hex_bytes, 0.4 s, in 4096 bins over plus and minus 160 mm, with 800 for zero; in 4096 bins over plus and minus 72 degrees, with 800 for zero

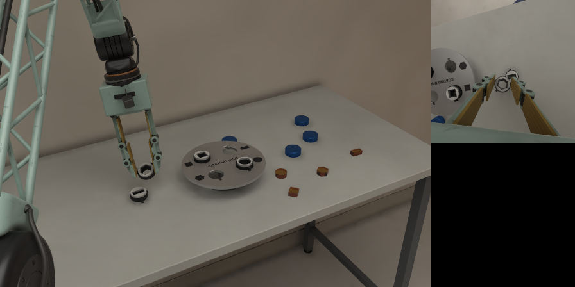R -223 692 1062, 12 98 -15, -99 11 -11, 48. Base. Camera 787, -2 51 86, 100 4 0

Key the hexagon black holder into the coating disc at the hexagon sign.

7EC46D79F641845CF1C02800800800
